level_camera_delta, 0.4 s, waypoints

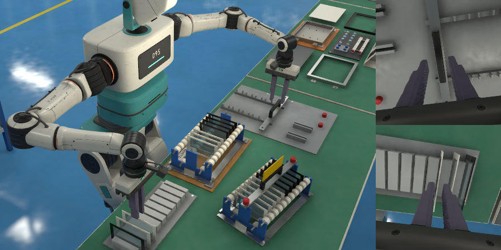R -124 1012 921, 0 100 0, -50 0 -86, 15. L 410 1026 1589, 0 100 0, -86 0 51, 37. Base. Camera 1116, 2 60 80, 100 -3 0

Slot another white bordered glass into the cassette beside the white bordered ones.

R501540501500500500500 L500500500500500500500 B500500500
